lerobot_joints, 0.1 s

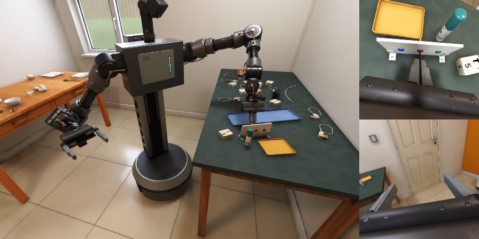R joints -20 36 44 129 -46 -3 -123, 454 -440 174, 94 34 -7, 34 -94 3, 110. L joints -64 131 28 109 -11 -8 -72, 584 335 51, 50 -31 -81, -54 -84 -1, 3. Torso joints 673. Base. Camera 1030 -380 588, -73 41 -55, 51 86 -3
{"right_j1.pos": -20.2, "right_j2.pos": 35.5, "right_j3.pos": 43.7, "right_j4.pos": 129.1, "right_j5.pos": -45.7, "right_j6.pos": -2.6, "right_j7.pos": -122.7, "right_grip.pos": 100, "left_j1.pos": -64.4, "left_j2.pos": 131.3, "left_j3.pos": 27.5, "left_j4.pos": 108.6, "left_j5.pos": -11.1, "left_j6.pos": -8.5, "left_j7.pos": -72.4, "left_grip.pos": 2, "t1.pos": 673.2, "forward.pos": 0.0, "left.pos": 0.0, "turn_left.pos": 0.0}

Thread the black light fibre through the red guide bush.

{"right_j1.pos": -20.2, "right_j2.pos": 35.5, "right_j3.pos": 43.8, "right_j4.pos": 129.2, "right_j5.pos": -45.7, "right_j6.pos": -2.6, "right_j7.pos": -122.7, "right_grip.pos": 100, "left_j1.pos": -65.3, "left_j2.pos": 133.2, "left_j3.pos": 28.5, "left_j4.pos": 106.5, "left_j5.pos": -10.9, "left_j6.pos": -7.7, "left_j7.pos": -71.1, "left_grip.pos": 5, "t1.pos": 673.2, "forward.pos": 0.0, "left.pos": 0.0, "turn_left.pos": 0.0}
